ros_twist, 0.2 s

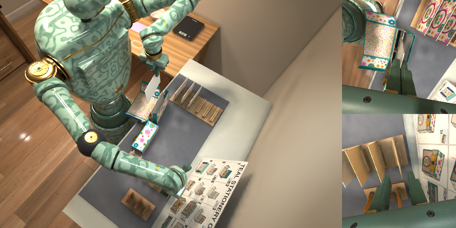R 638 -269 960, -3 1 -100, 100 0 -3, 28. L 322 88 1107, 7 5 -100, 98 18 7, 0. Base. Camera 667 -402 1875, -20 41 -89, 83 55 7

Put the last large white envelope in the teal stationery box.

right_twist: {linear: {x: 0.000, y: 0.000, z: 0.000}, angular: {x: 0.00, y: 0.00, z: 0.00}}
right_gripper: {position: 0.028}
left_twist: {linear: {x: 0.001, y: 0.000, z: -0.061}, angular: {x: 0.00, y: 0.00, z: 0.00}}
left_gripper: {position: 0.000}
cmd_vel: {linear: {x: 0.000, y: 0.000}, angular: {z: 0.00}}
